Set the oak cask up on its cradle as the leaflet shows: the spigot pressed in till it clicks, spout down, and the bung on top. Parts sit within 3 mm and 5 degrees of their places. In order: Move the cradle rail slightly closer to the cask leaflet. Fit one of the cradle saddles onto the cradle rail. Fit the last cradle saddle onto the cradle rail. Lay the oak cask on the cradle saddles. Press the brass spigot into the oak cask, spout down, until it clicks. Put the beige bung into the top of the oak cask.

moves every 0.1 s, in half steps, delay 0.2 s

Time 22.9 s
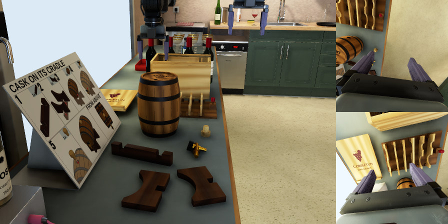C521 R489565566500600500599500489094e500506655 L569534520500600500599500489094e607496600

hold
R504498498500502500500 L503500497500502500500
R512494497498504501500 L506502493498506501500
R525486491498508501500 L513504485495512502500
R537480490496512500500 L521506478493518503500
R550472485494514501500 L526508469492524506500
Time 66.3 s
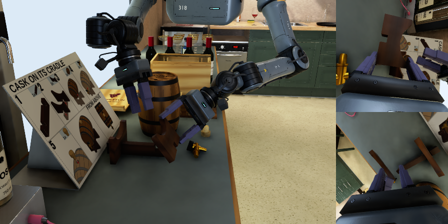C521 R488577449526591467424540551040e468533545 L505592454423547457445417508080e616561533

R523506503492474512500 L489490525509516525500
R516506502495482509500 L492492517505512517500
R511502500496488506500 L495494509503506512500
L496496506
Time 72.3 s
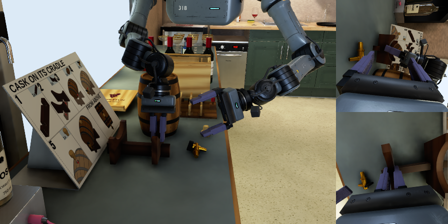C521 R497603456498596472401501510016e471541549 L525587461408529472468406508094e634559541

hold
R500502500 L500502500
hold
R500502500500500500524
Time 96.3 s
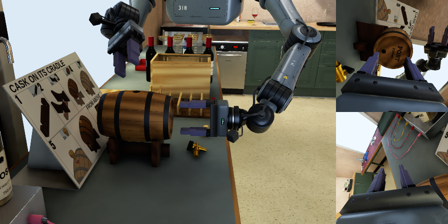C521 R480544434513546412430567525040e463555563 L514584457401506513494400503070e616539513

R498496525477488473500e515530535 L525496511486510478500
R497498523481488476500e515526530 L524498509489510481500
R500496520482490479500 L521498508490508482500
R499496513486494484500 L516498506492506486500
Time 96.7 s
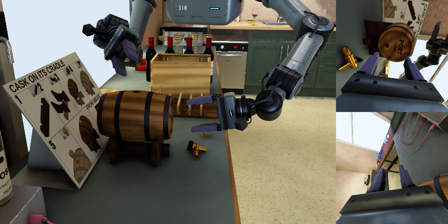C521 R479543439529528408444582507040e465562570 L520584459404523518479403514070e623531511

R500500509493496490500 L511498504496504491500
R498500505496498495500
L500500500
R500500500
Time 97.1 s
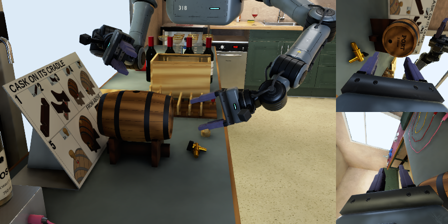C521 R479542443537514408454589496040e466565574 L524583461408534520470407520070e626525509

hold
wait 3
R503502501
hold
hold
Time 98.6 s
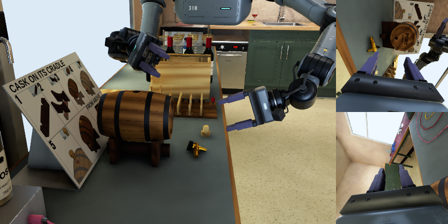C521 R504543438544513411455589491040e478565569 L547583458407535513467407518070e642525514

hold
hold
hold
hold
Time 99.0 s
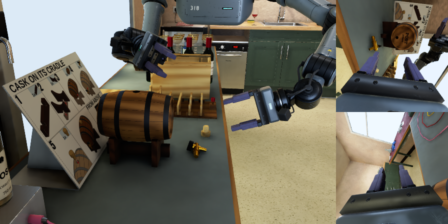C521 R504542438544513411455589491040e481565568 L547583459407534513468407518070e646525515

hold
hold
hold
hold
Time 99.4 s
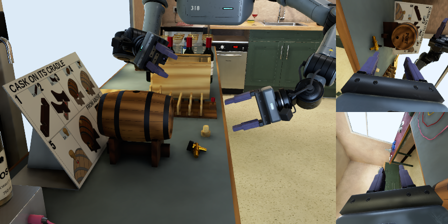C521 R505542438544513411455589491040e481565568 L548583459407535513468407518070e646525515

R500500500504500498500 L500500500500500500463
R498500501510500493500
R498498501518500490500 L503498501499498498500
R499498503522500486500 L503498503497496499500
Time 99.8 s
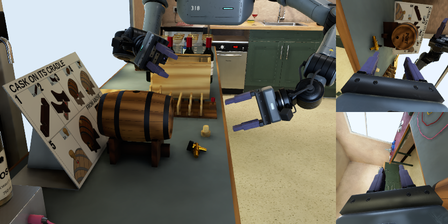C521 R505542438544515412456590493040e481565567 L548583459407535513468407518070e646525515

R499496503528500483500 L503498503497496499500
R499496503531500482500 L503498503499496498500
R501494502531498482500 L503496501499496498500
R499496503531498480500 L504498500497496499500
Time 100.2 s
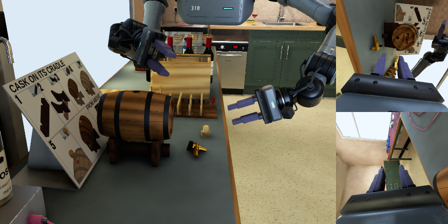C521 R505542438547526415467594510040e481562563 L549583459407536510466408518033e648525517

R500496504531500480500e504466463 L505500502497496499500
R500498504533500481500 L503500503497496499500
R502498504531502482500 L503498503497496499500
R502502505530506483500 L503498501498496496500
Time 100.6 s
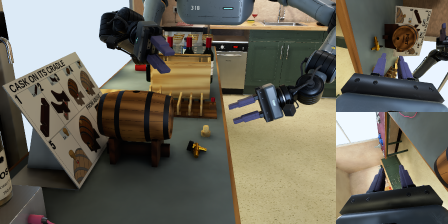C521 R505541439552538423481593533040e481556556 L550583460407537507465408519033e651525518

R506512508528510485500 L503498503
R506518508527516488500 L505498502499498498500
R508524508526522489500 L505498502497496499500
R510526509525524491500 L503500503497496499500
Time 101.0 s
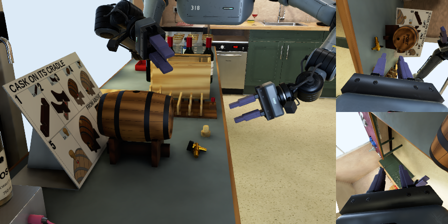C521 R505542440553548430495584553040e481550550 L550582460408539504463409519033e653525519

R511528510525524491500e530510504 L503500503499496498500
R508526509525526491500e532508503 L501498502
R510528509526526491500e529506502 L503498501499498498500
R510528509526526491500 L503498501497496499500
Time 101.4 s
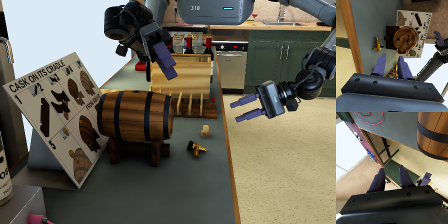C521 R507548442545556431510574567040e486552551 L551582460408540501461410519033e656525521

R509528511525526491500 L503498503497496499500
R512528512525524491500 L505500502499496498500
R511528510525524491500 L503500503
R511526510525526491500 L503498501499498498500
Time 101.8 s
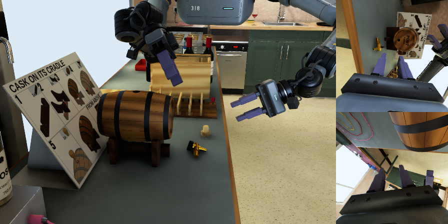C521 R509555445535568435532556576040e492553552 L552582461409541498460411519033e658525522

R509530511523528492500 L503498501499496498500
R513532510521528493500 L503498503
R513536510517530495500 L503500503497498499500
R514538507514532496500 L502500499497498499500
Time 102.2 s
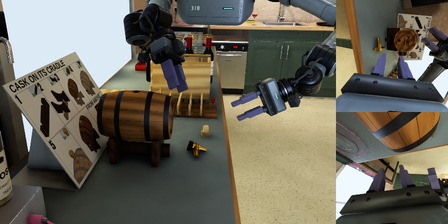C521 R512561447527577442551539576040e498553552 L553581461409542495458411518033e659525523

R513538510514534496500 L501500502500498500500
R515538509514534496500 L501498502500496500500
R517540508514534496500 L503498501499496498500
R515540509514534496500 L503500503499498498500
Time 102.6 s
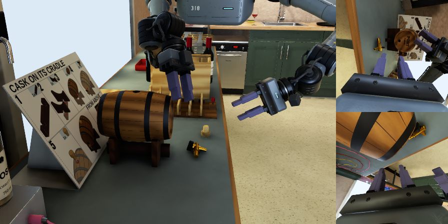C521 R515569449516583446571529565040e496557556 L553581462410542494457411519033e660525524

R515540509512532497500 L503500501497498499500
R515538509512532497500 L503500501
R515540509514534496500 L503498501499498498500
R517538508514534496500 L503498501
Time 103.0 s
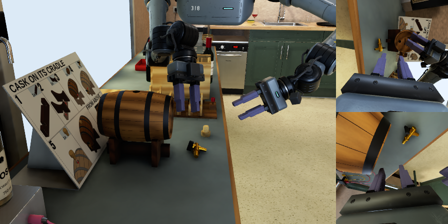C521 R519579451505588452586521547040e494558557 L554581462410543491456412519033e662524525

R517538510514534498500 L503498501499498498500
R516538511514534496500 L503500501499496498500
R516538511512534497500 L503498501
R516538511512532497500 L503498503498498501500
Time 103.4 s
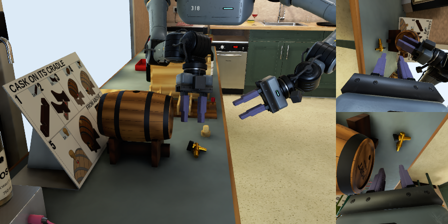C521 R522587453495592462596515524040e494557556 L554581462411544489454413519033e663524526

R517534510512530497500 L503500501498498501500
R515530509512526497500 L503500501499498498500
R510522507508520499500
R506514504504512500500
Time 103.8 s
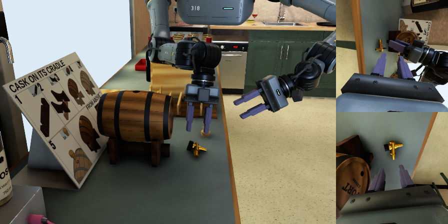C521 R526595455490596473599511501040e498554553 L555581463411544487454413518033e664524527

R503508503502506499500
hold
hold
hold
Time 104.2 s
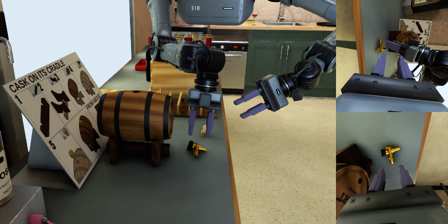C521 R527598456488597477599511493040e500553552 L555581463412545487453413518033e664524527

R498508496
R498518495
R495530493500498500500
R494540492
R493544490
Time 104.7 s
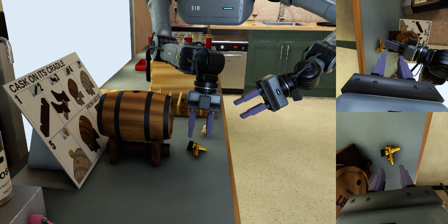C521 R527600456488597477599510493040e500552552 L555581463412545487454413518033e664524527

R495542489
R497534493
R498522495500500500460
R498512496
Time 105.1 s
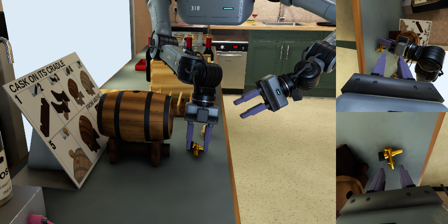C521 R525610453488597477599511494040e500551550 L555581463412545487454413518033e664524527

R501506497
hold
hold
hold
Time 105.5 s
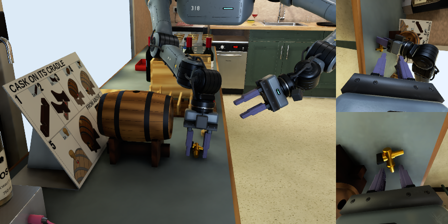C521 R525613452488597477599511494031e500549549 L555581463412545487454413518033e664524527

hold
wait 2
R500490500
R500480500 L500500500500498500500
R500466500500502500500
